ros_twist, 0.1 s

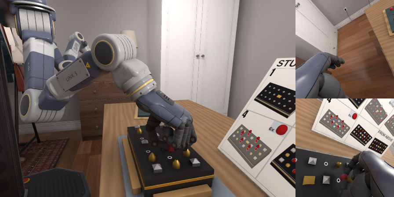R 316 -699 66, 0 0 -100, 70 -71 0, 3, tips 17 33 106, 18 59 108, 6 44 67, -10 41 60, -21 40 54. L 401 175 194, 0 -1 -100, -100 0 0, 96, tips 15 12 123, 21 -106 124, 4 -106 125, -13 -107 122, -28 -104 102. Base. Camera 108 -942 248, 51 83 -21, 85 -52 0

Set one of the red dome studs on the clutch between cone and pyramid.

right_twist: {linear: {x: 0.005, y: -0.002, z: -0.031}, angular: {x: 0.00, y: 0.00, z: 0.00}}
right_gripper: {position: 0.001}
right_thumb: {thumb_x: 0.000, thumb_y: 0.000, thumb_z: 0.000}
right_index: {index_x: 0.000, index_y: 0.000, index_z: 0.000}
right_middle: {middle_x: 0.000, middle_y: 0.000, middle_z: 0.000}
right_ring: {ring_x: 0.000, ring_y: 0.000, ring_z: 0.000}
right_little: {little_x: 0.000, little_y: 0.000, little_z: 0.000}
left_twist: {linear: {x: 0.000, y: 0.000, z: 0.000}, angular: {x: 0.00, y: 0.00, z: 0.00}}
left_gripper: {position: 0.096}
left_thumb: {thumb_x: 0.000, thumb_y: 0.000, thumb_z: 0.000}
left_index: {index_x: 0.000, index_y: 0.000, index_z: 0.000}
left_middle: {middle_x: 0.000, middle_y: 0.000, middle_z: 0.000}
left_ring: {ring_x: 0.000, ring_y: 0.000, ring_z: 0.000}
left_little: {little_x: 0.000, little_y: 0.000, little_z: 0.000}
cmd_vel: {linear: {x: 0.000, y: 0.000}, angular: {z: 0.00}}
